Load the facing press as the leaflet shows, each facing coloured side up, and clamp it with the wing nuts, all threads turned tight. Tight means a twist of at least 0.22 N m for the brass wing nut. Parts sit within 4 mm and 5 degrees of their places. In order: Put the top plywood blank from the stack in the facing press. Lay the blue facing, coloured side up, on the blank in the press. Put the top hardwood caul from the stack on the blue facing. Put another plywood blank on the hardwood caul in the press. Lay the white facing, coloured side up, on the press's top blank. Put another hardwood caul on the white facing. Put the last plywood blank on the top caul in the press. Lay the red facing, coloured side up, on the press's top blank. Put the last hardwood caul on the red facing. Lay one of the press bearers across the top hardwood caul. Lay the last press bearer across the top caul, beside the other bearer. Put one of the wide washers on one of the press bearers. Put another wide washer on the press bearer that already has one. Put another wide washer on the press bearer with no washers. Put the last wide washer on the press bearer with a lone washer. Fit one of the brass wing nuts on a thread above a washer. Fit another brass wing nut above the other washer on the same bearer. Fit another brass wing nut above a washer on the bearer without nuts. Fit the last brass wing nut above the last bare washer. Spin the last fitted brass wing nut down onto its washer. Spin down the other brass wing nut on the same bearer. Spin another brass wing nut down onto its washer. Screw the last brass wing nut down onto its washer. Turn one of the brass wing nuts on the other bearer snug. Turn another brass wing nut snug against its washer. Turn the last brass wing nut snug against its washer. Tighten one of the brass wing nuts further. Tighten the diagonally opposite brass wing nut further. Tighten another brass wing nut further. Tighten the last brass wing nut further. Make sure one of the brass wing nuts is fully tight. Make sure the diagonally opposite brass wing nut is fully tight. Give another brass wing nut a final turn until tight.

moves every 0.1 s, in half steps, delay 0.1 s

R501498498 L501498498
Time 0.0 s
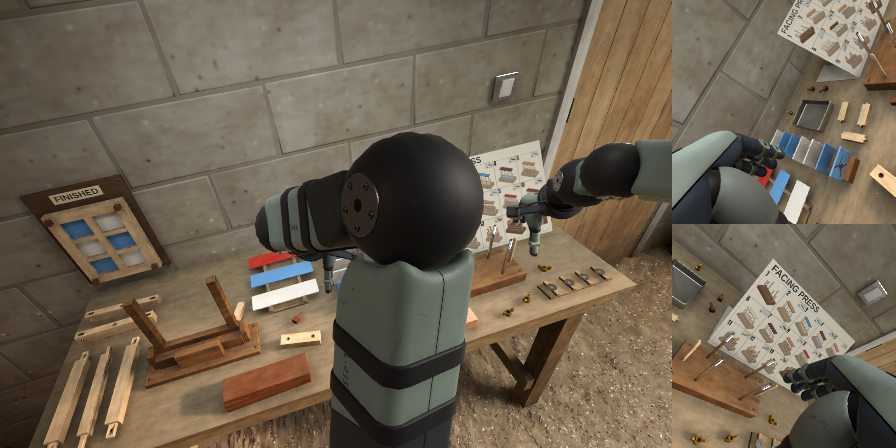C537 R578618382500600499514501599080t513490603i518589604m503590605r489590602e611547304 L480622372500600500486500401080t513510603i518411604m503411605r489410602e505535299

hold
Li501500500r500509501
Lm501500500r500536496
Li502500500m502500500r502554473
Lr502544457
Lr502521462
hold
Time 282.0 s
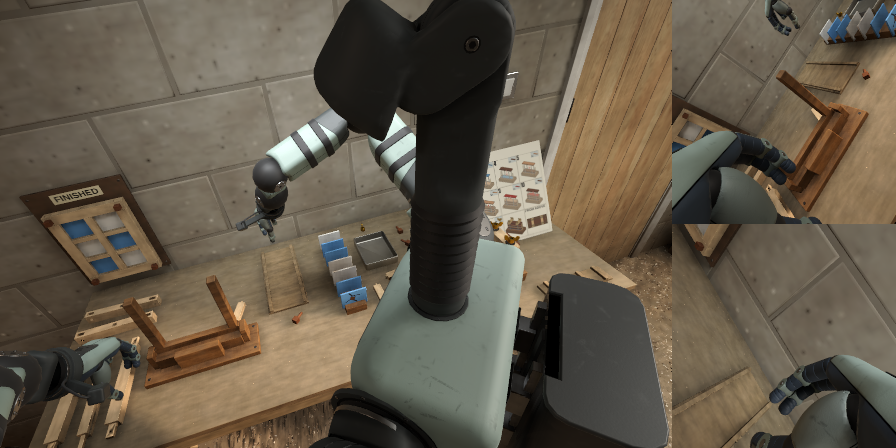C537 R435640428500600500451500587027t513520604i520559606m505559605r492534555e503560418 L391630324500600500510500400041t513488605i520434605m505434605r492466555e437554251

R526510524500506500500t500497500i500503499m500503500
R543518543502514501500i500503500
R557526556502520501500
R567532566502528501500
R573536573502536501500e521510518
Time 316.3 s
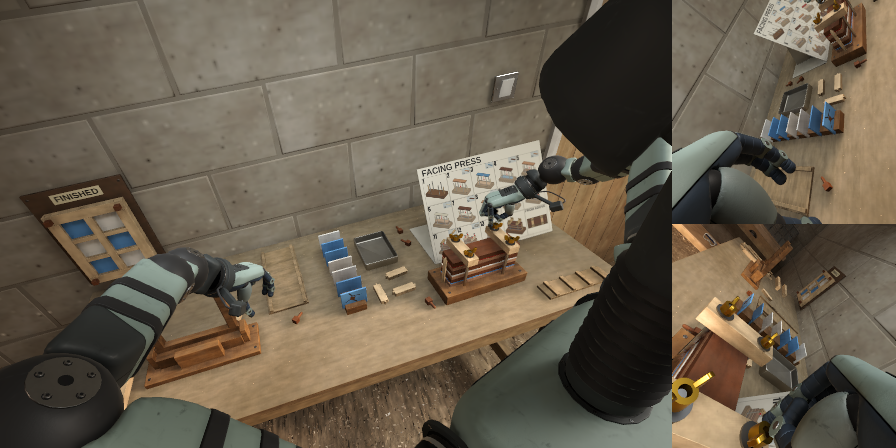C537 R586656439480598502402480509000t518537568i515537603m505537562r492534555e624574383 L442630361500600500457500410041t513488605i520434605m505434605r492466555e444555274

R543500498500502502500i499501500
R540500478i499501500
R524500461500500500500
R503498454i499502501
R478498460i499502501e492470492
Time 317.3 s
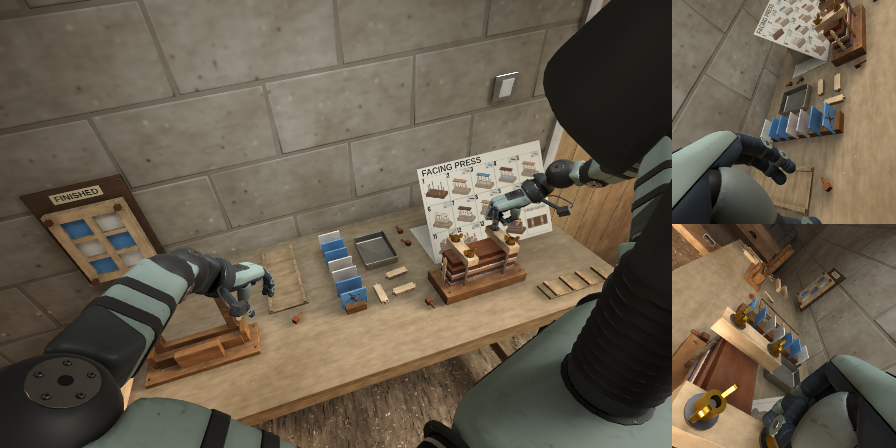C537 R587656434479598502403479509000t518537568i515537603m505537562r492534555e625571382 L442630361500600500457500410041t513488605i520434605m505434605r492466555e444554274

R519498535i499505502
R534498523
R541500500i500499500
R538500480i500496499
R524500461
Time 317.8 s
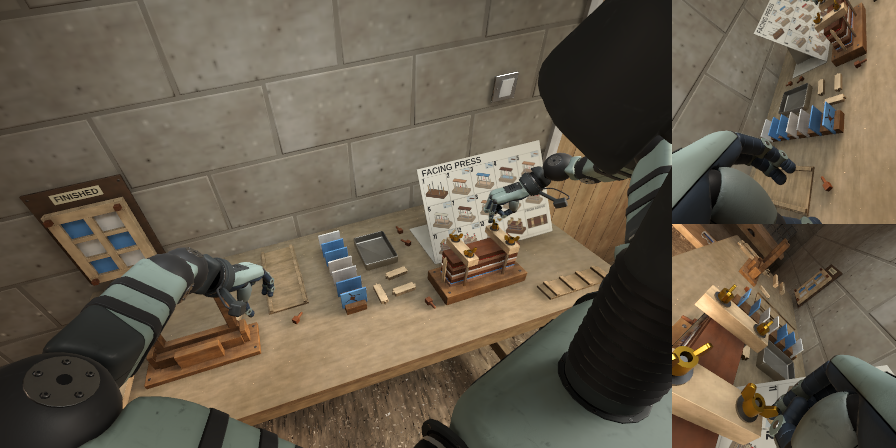C537 R591656442479598502403479509000t518537568i513547606m505537562r492534555e628578383 L442630361500600500457500410041t513488605i520434605m505434605r492466555e444554274

R505500453
R483500455i501494498
R467496465
R458496488i500499500
R460498512
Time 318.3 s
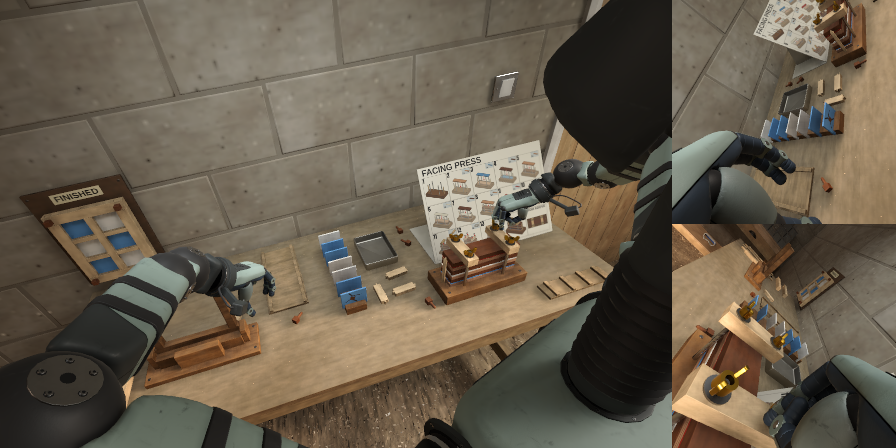C537 R592656433479598502403479510000t518537568i515538603m505537562r492534555e627571380 L443630361500600500457500410041t513488605i520434605m505434605r492466555e444554274

R473500531
R493500539
R515498536i499505502
R533498525
R542500504
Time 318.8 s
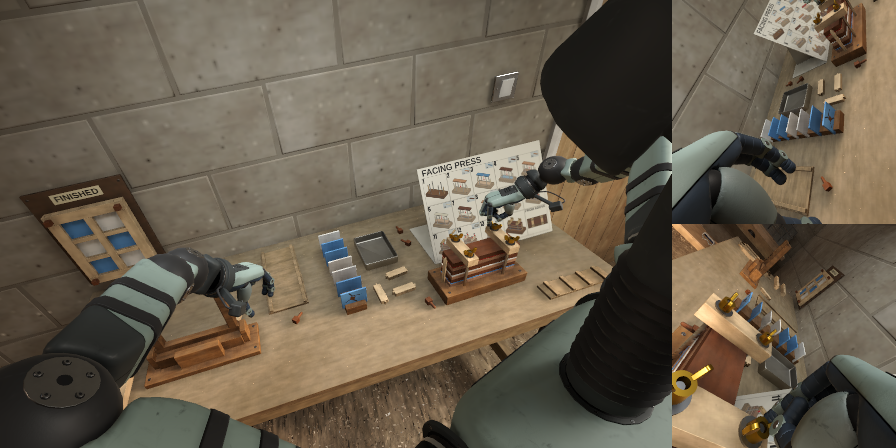C537 R587656440479598502403479509000t518537568i514540605m505537562r492534555e625576384 L442630361500600500457500410041t513488605i520434605m505434605r492466555e444554274

R542500486
R527500467
R511500458
R505496470
R505486486i500497499
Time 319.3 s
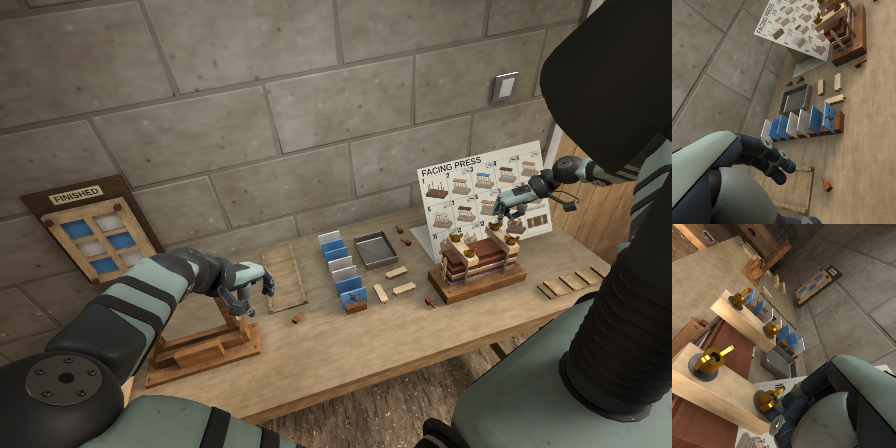C537 R594656437479598502403479509000t518537568i514543605m505537562r492534555e629575381 L443630361500600500457500410041t513488605i520434605m505434605r492466555e444554274

R503468497i500497499
R501456498i500498499
R497466472i500499500
R494486442i500501500
R494498425
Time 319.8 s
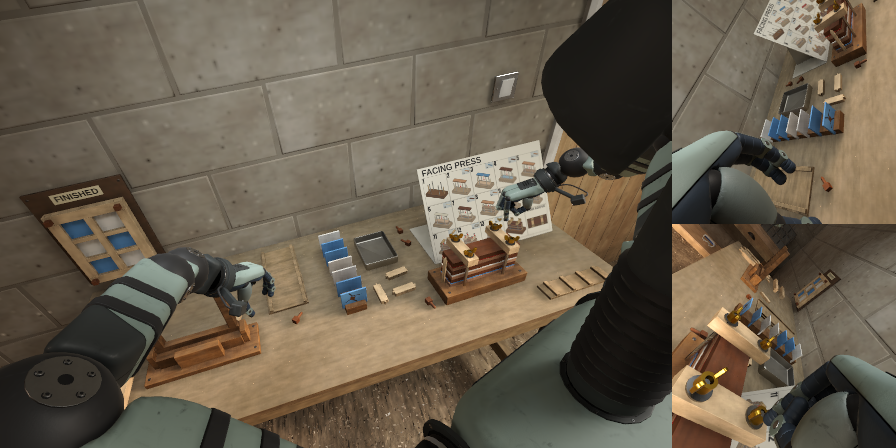C537 R595650434479598502403479509000t518537568i515539604m505537562r492534555e629569378 L443630361500600500457500410041t513488605i520434605m505434605r492466555e444554274

R495500427
R497498455i500499500
R498498484
R500500498i500499500
Ri500501500
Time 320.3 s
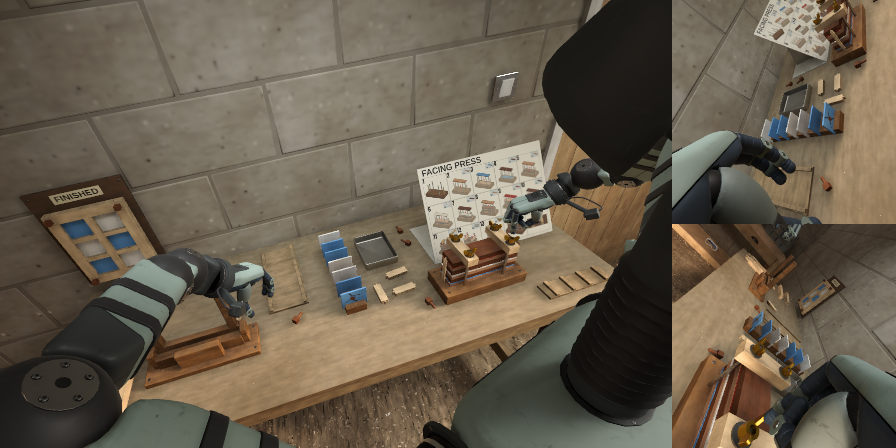C537 R594649421479598503403479509000t518537568i515539604m505537562r492534555e626560374 L442630361500600500457500410041t513488605i520434605m505434605r492466555e444554274

hold
hold
R507506513
R515514527i500501501
R511524522
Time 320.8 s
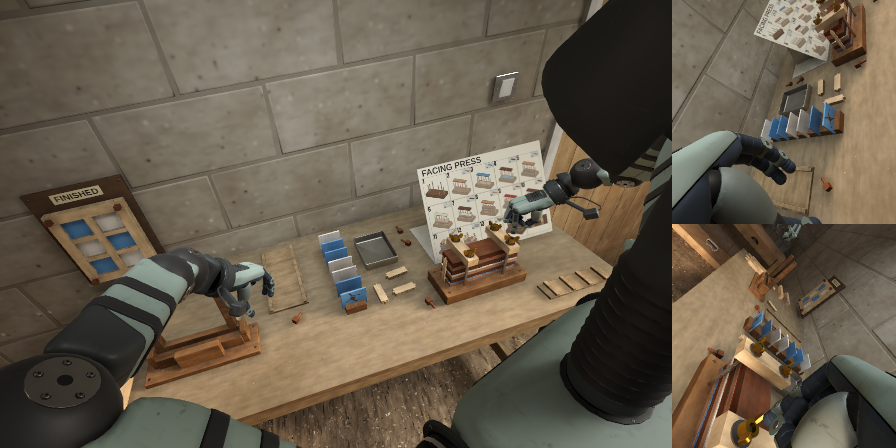C537 R595650422479598502403479509000t518537568i515538604m505537562r492534555e626562375 L442630361500600500457500410041t513488605i520434605m505434605r492466555e444554274

R508526506
R513518487i500501500
R522508472
R513500460
R494498456i500499500
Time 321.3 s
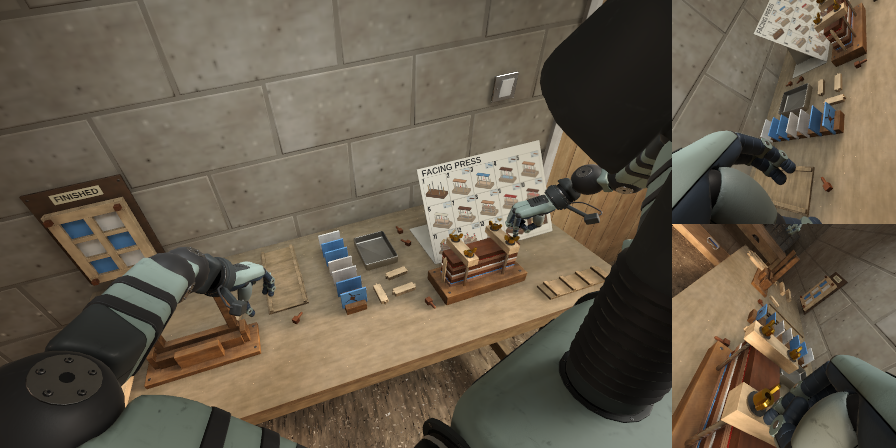C537 R599655423479598502403479509000t518537568i515539604m505537562r492534555e629566376 L443630361500600500457500410041t513488605i520434605m505434605r492466555e444554274

R473500463i499500500
R458502481i499500500
R458500506i499503501
R467498524i500502501e494508510
R486498536e504518509
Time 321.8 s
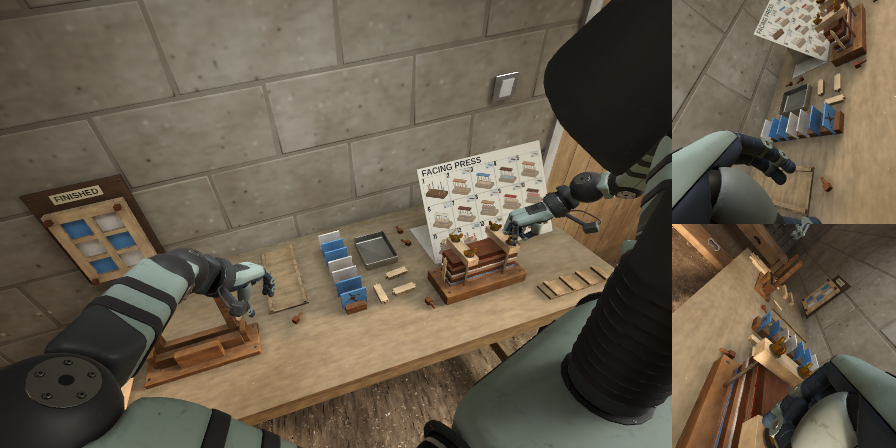C537 R593656418479598502403479509000t518537568i515536603m505537562r492534555e625562376 L443630361500600500457500410041t513488605i520434605m505434605r492466555e444554274

R507498539i499504501
R530498530i499505502
R543500514i499504501
R543500490i499503501
R534500469
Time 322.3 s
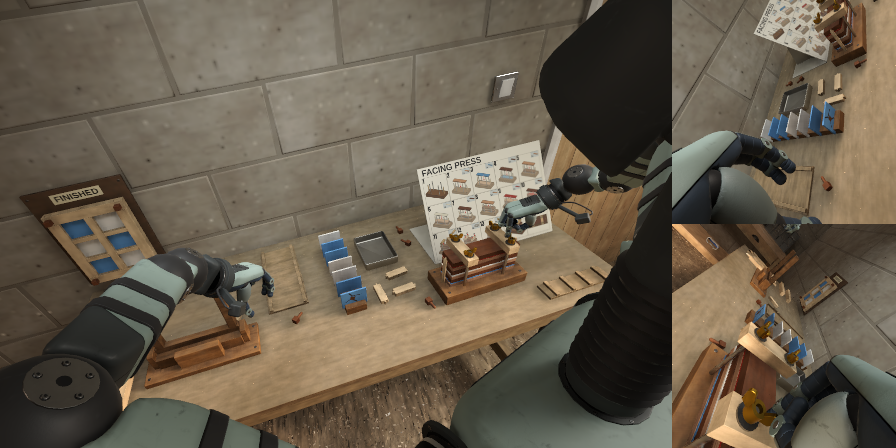C537 R595656425479598502403479509000t518537568i514543605m505537562r492534555e628567378 L442630361500600500457500410041t513488605i520434605m505434605r492466555e444554274

R514500457i500499500
R493500452i500498500
R469500458i500497499
R458498481500498498500
R459498510
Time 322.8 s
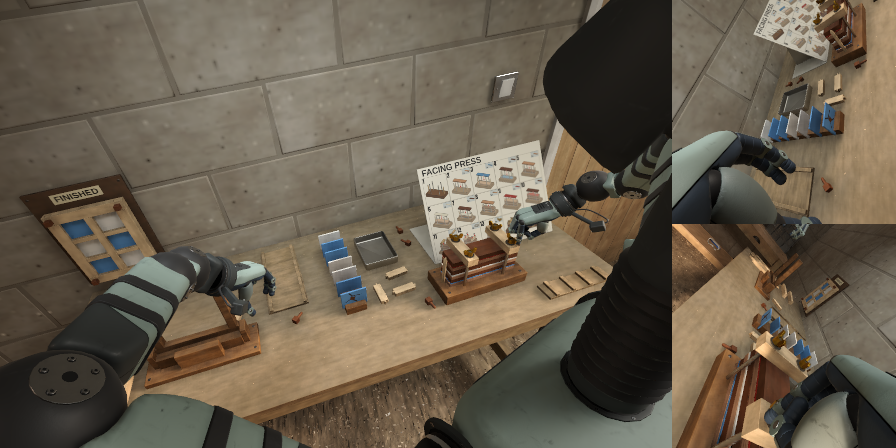C537 R597656418479598502403479510000t518537568i515540604m505537562r492534555e627563375 L443630361500600500457500410041t513488605i520434605m505434605r492466555e444554274

R470498530i500502501
R493500539i499502501
R515500537
R533498525i499503501
R543498508i499502501
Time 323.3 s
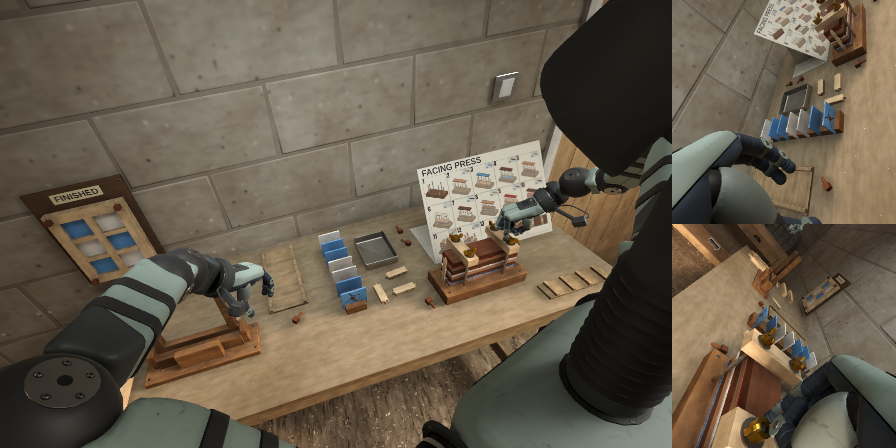C537 R592656424480598502402480509000t518537568i515539604m505537562r492534555e625566378 L442630361500600500457500410041t513488605i520434605m505434605r492466555e444555274

R541500484
R533500465
R510500454i501496499
R486500452i501494498
R467498465i500498499
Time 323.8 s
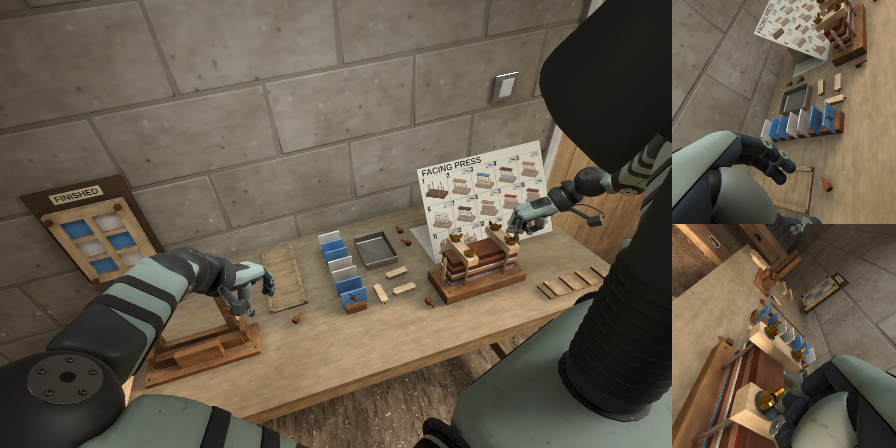C537 R599656421480598502403479509000t518537568i514543605m505537562r492534555e628565376 L443630362500600500457500410041t513488605i520434605m505434605r492466555e444554274

R457498486i500499500
R464500513i499500500
R476500530i500501500
R489496521i500502501
R495488503i499503501
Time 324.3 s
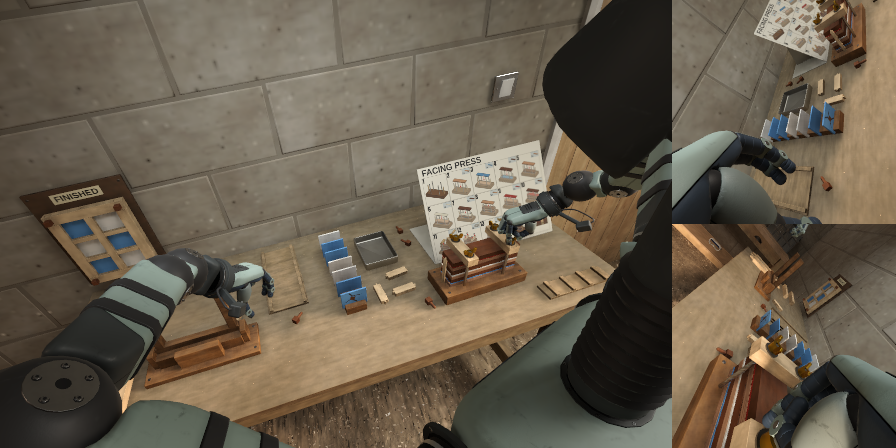C537 R591656420480598502402480509000t518537568i515536603m505537562r492534555e624563378 L442630361500600500457500410041t513488605i520434605m505434605r492466555e444555274

R500468492
R503454489i499504501
R516462496i499503501
R528478506i500501500
R524492506i500502501
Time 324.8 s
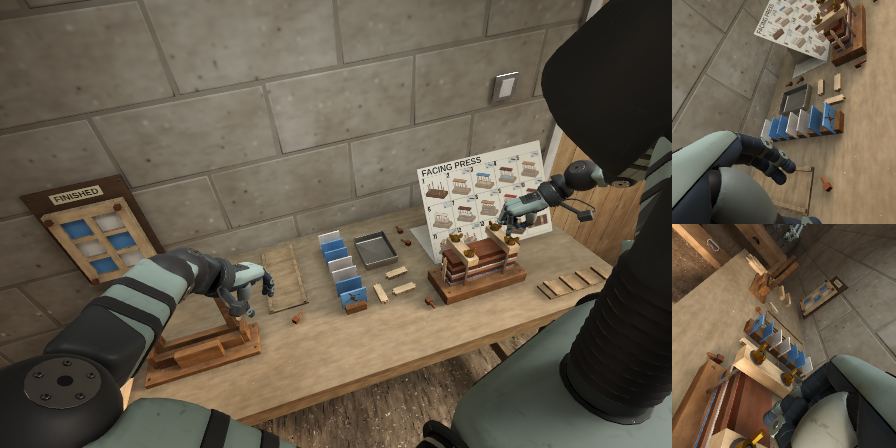C537 R591649420480598502403480509000t518537568i515539604m505537562r492534555e623559375 L442630361500600500457500410041t513488605i520434605m505434605r492466555e444554274

Ri500501501
hold
R499498496
Ri500501500
Rt499500506i499508502m500500503
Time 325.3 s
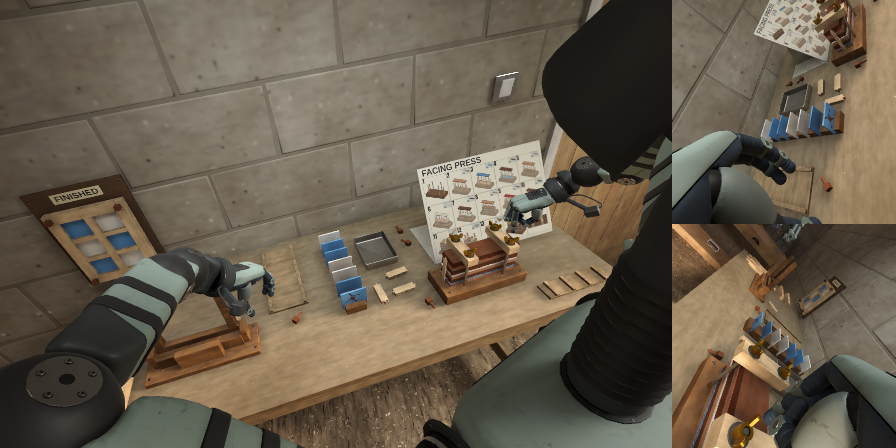C537 R594648421480598502403480509000t518537568i515540604m505537562r492534555e625560374 L442630361500600500457500410041t513488605i520434605m505434605r492466555e444554274

Rt498493524i500524504m499504519
Rt496472536i501539502m499523537
Rt496457529i504539498m501543537
Rt497461513i505526496m502544523
Rt499475500i504513497m500528508
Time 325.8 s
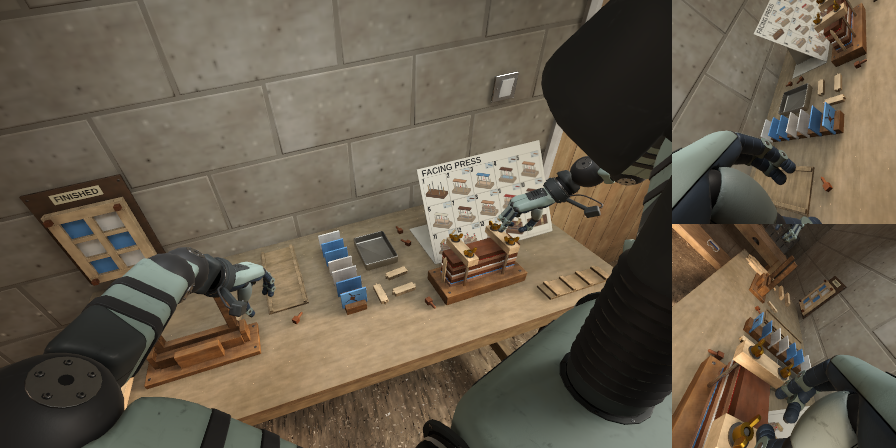C537 R594648421480598502403480509039t514515603i516577607m505556599r492534555e625560374 L443630361500600500457500410041t513488605i520434605m505434605r492466555e444554274

Rm500516500
Rm500508499
hold
hold
R500490498500496500500t500506501i500497501m500496500
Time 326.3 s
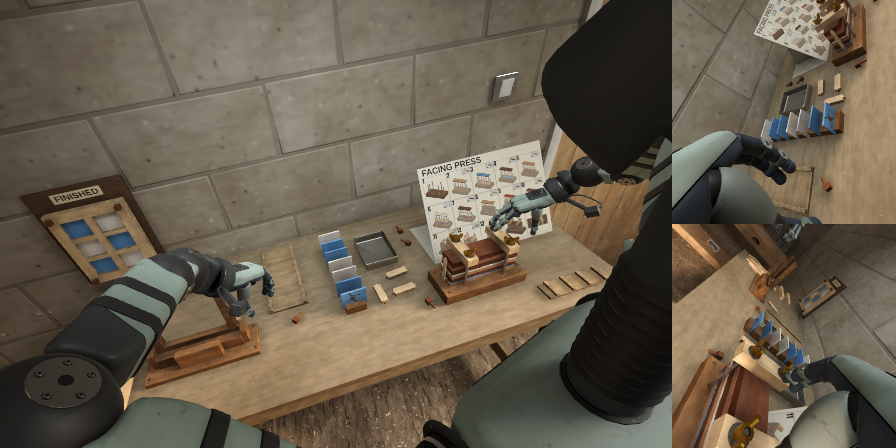C537 R594648421480598502403480509080t513490603i520588605m505589605r492534555e625560374 L442630361500600500457500410041t513488605i520434605m505434605r492466555e444554274

R500480498501490498500t500510501i500493501m500492500
R500478498501474494500t499512500i500490500m500490500
R497482497502458489500t499511500i500491499m500489500
R499492496501448487500t500511500m500489500
R500500498503444487500t500511500i501495499m500489500
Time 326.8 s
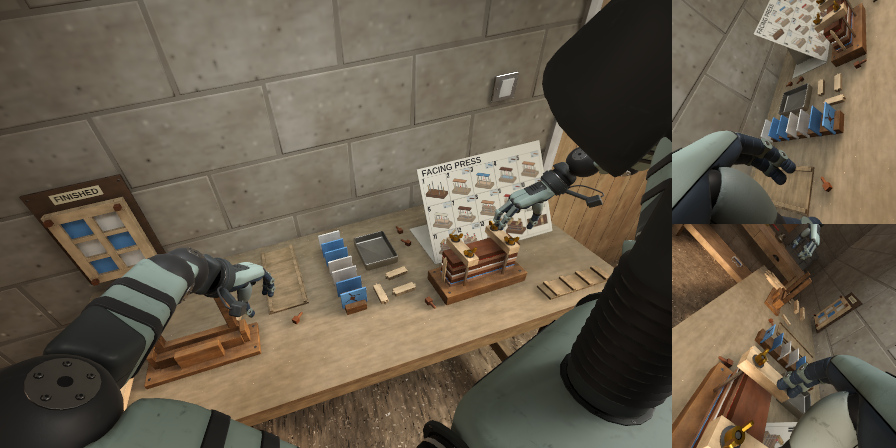C537 R594644421484599499402484491062t513503604i519576606m505579605r492534555e623560375 L443630361500600500457500410041t513488605i520434605m505434605r492466555e444554274

R499506496505438486500t500512500i501493500m500489500
R499510494507436486500t500511500i500490500m500489500
R499512494507444488500t500510500i500489500m500489500
R499514494506456490500t500509500i500489500m500489500
R499516496505474495500t500508500i500489500
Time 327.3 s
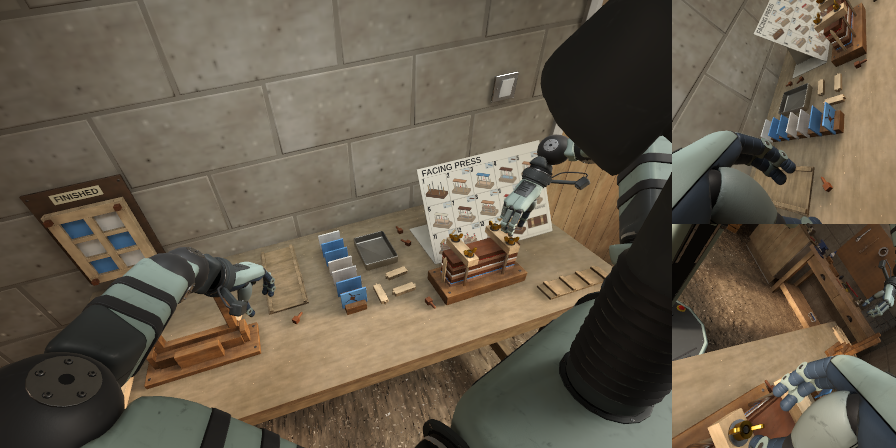C537 R595647421497600498419497441032t513519605i520565605m505561605r492534555e614564383 L442630361500600500457500410041t513488605i520434605m505434605r492466555e444554274

R499518496503490497500t500503500i500490500m500495500
R501512496t500503500i500495500m500496500
R501504498500500500500t500500499i499500500m500499500
Rt501506498i499499499m500497499r500500499
Rt500501500i500499500m500499500r500501500
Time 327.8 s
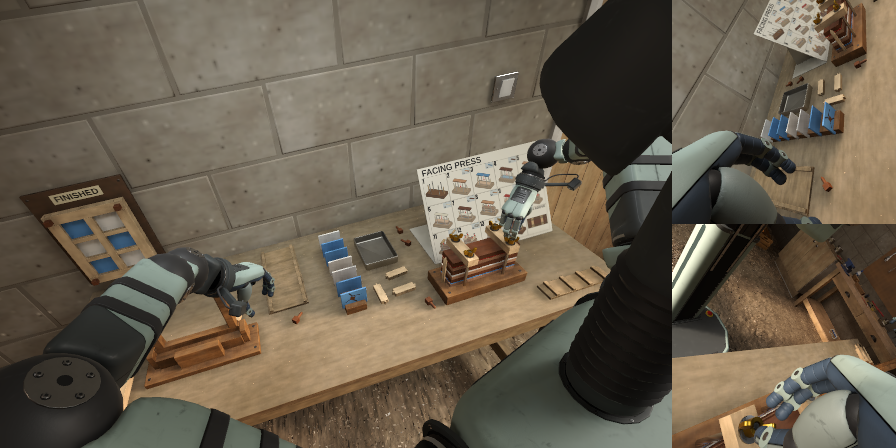C537 R595650421500600500427500431015t513526604i520554605m505552605r492534555e609566386 L442630361500600500457500410041t513488605i520434605m505434605r492466555e444554274

R499500496500496500500t500502500i500498500m500498500r500501500
R501512498500478500500t501509498i500495499m500495498r500500499
R504524499500468500500t502518493i499490497m499491496r500500498
R501522498500518500500t500499500i500501500m500501500r500499500
R499512496500580500500t499491503i501503502m500505503r500500501
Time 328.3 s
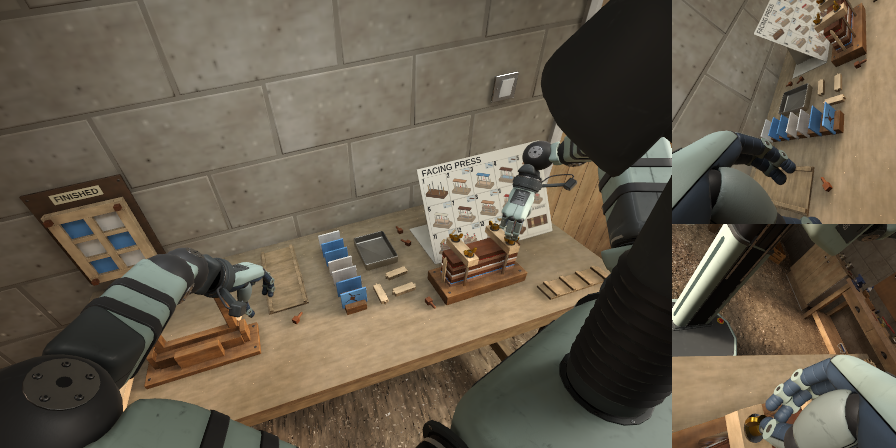C537 R595653421500600500437500422000t514536602i519548604m505546603r492534554e608570388 L442630361500600500457500410041t513488605i520434605m505434605r492466555e444554274

R499506496500616500500t499488504i501504502m501509505e525446459
R500506498500624498500t500487504m500510505r500500501
R500508500498624499500t501486504m500512505
R500508500498624500500t502485504m500513505
R500508500498624500500t503484505m500514506
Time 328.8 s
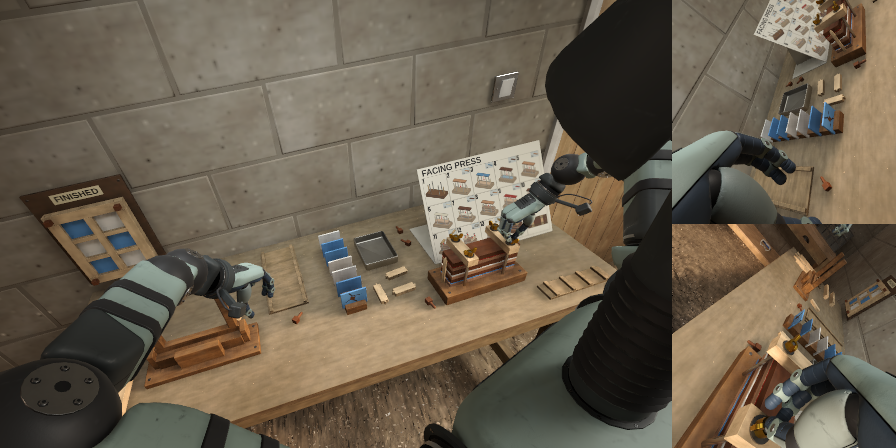C537 R594653420500600500400500503000t510535602i520551606m505545602r492534555e612557378 L442630360500600500457500410041t513488605i520434605m505434605r492466555e444555274

R502510500498624499500t504482504m500516506
R506510499498622499500t506482504m500517506
R508512498498618499500t507480504m500518506
R509512496498608500500t508479504m501519506
R509512494498596500500t509477504m501520507
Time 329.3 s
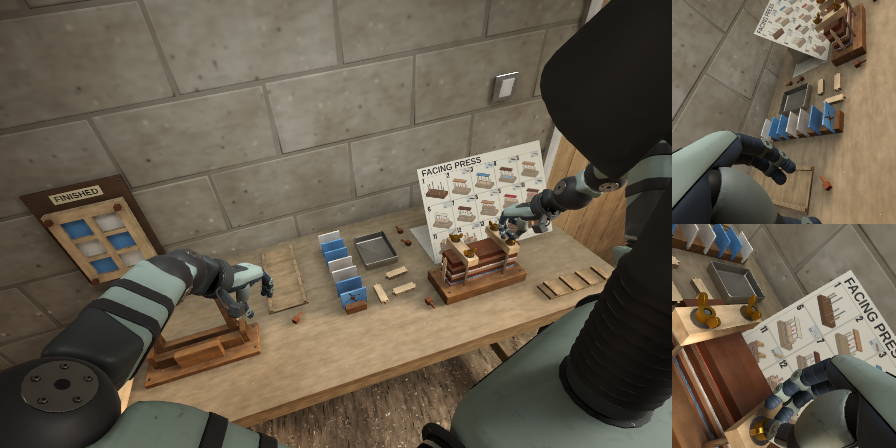C537 R592653421500600501457499590002t509534603i520551606m505546603r492534555e601544369 L442630361500600500457500410041t513488605i520434605m505434605r492466555e444555274

R509512494498590500500t510475504m501521507e388502498
R509512494498590500500t511474504m500522507e384512497
R510512491498592500500t512472504m500523507e384524495
R510512491496598501500t512471504m500524507e392534497
R510512491497612503500t513469503m500525507
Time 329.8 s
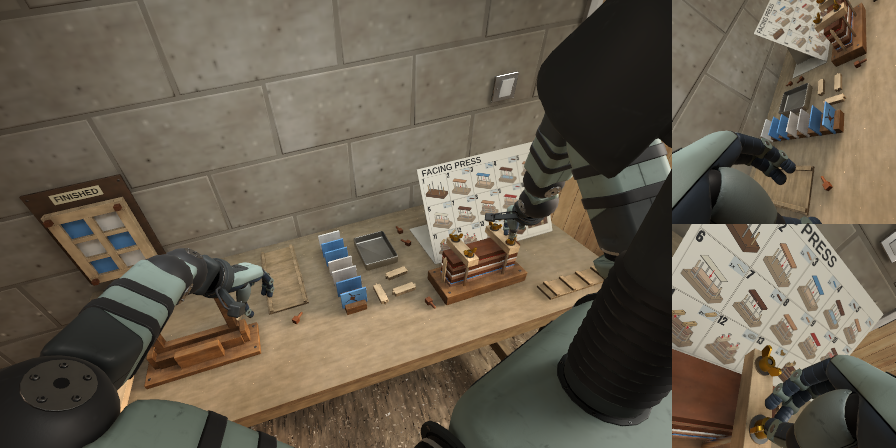C537 R592653422500600501537499593002t510535603i520551606m505547603r492534555e572544366 L442630361500600500457500410041t513488605i520434605m505434605r492466555e444555274

R510512491499622502500t513468503m500526507
R508512492498624500500t514466502m499527506
R508514492498624500500t514465502m499528506
R508514492499626502500t515464502m499529506
R506512490499624502500t516463502m499531507
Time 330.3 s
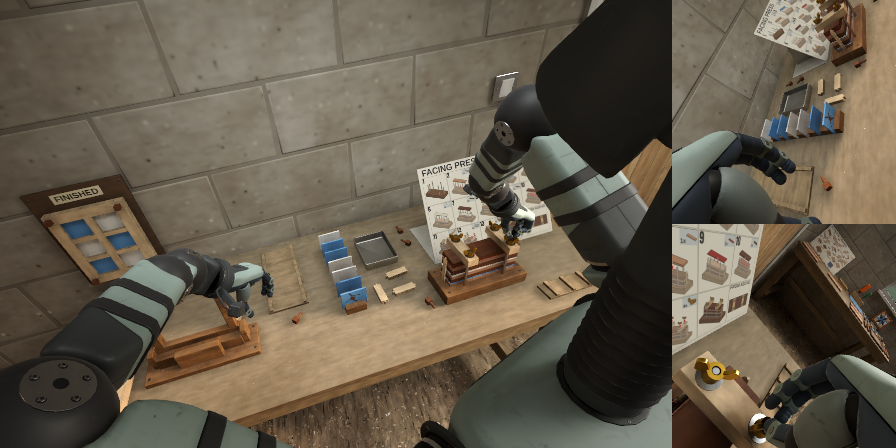C537 R594653423500600501599499514003t510533602i520551606m505547603r492534555e560553370 L442630361500600500457500410041t513488605i520434605m505434605r492466555e444554274

R504512491499624502500t517463502m498532507
R500514492499624502500t517463502m498533507
R500514492500624502500t518462501m498534507
R499512494498584500500m498535507
R498512499498504500500t518462501m498536506
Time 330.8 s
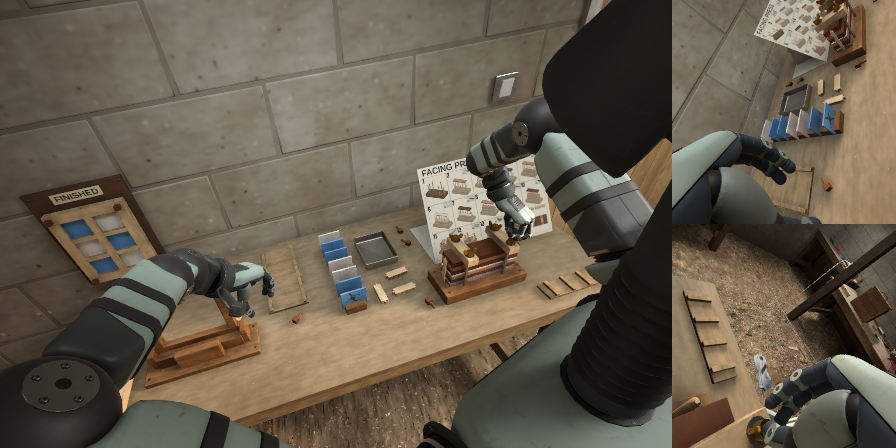C537 R595653422500600501556501417005t510531602i520551606m505547603r492534555e576563385 L443630361500600500457500410041t513488605i520434605m505434605r492466555e444555274

R499506504500442498500t505491500m501490498
R498490499502416500500t490521501m502476496
R497480497502412500500t487526500m502475496
R501476494502412500500t492522499
R495476497500408500500t496512498
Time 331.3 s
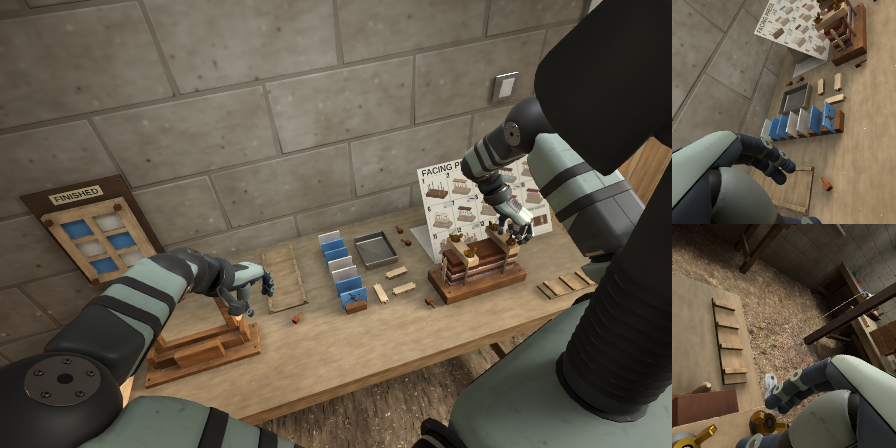C537 R594653422500600500584500445026t517515606i520551606m505557607r492534555e568559380 L442630361500600500457500410041t513488605i520434605m505434605r492466555e444554274

R486476503500398500500t498505499
R475482506500388500500
R470490505502384500500
R470496505502382500500
R473498507500384500500
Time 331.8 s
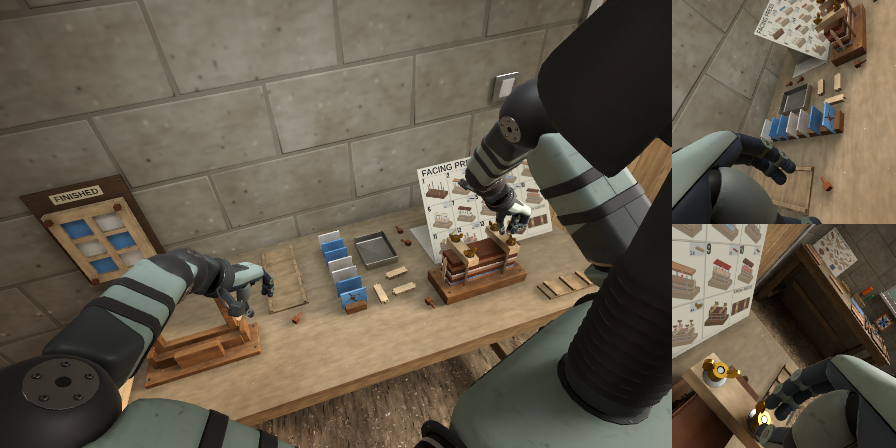C537 R589648423500600500593500537012t513527604i520551606m506552606r492534555e559548364 L442630361500600500457500410041t513488605i520434605m505434605r492466555e444554274

R473498507500384500500e534474488
R473500507500386500500e556476503
R473500507500388500500e565484515
R475500506500392502500e581492528
R473498507500392502500e599500536
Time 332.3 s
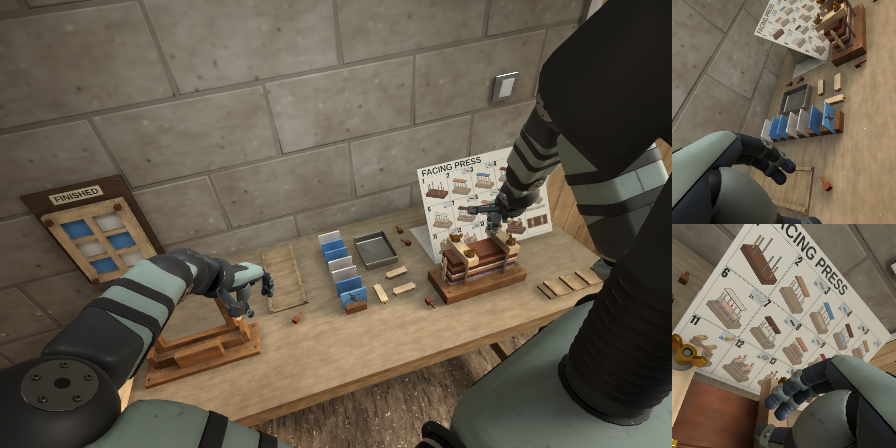C537 R581648424500600499515501599012t513527604i520551606m506552606r492534555e570542361 L442630361500600500457500410041t513488605i520434605m505434605r492466555e444555274

R473500507500388500500
R471502507502384500500
R471502507502384501500
R471502507500382502500
R468502506500382500500
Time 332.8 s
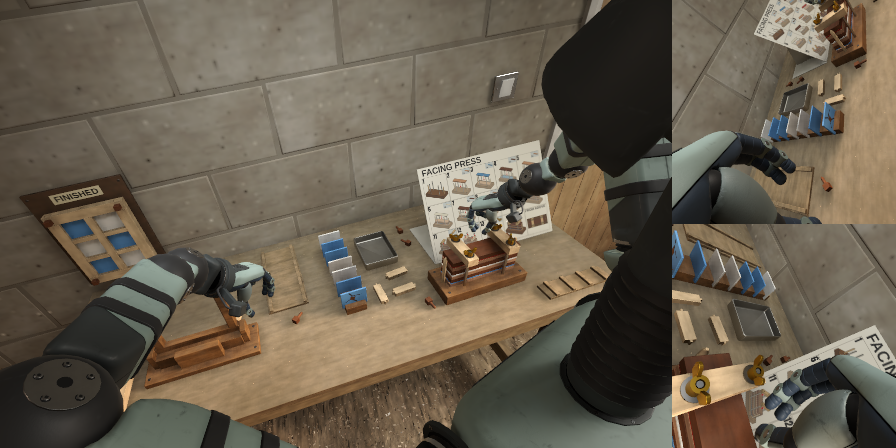C537 R573649426500600500423500564012t513527604i520551606m506552606r492534555e593546372 L443630361500600500457500410041t513488605i520434605m505434605r492466555e444555274

R468502506500384500500
R468502504500384502500
R470502503500384502500
R472502503500386502500
R474500502500396500500
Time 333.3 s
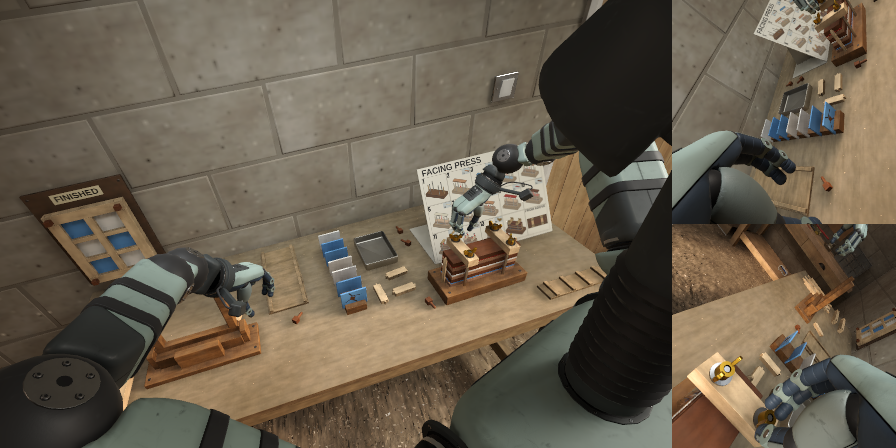C537 R565650428500600500407500463012t513527604i520551606m506552606r492534555e596564387 L442630361500600500457500410041t513488605i520434605m505434605r492466555e444555274

R486500503502436500500
R498498500502478500500
hold
hold
hold
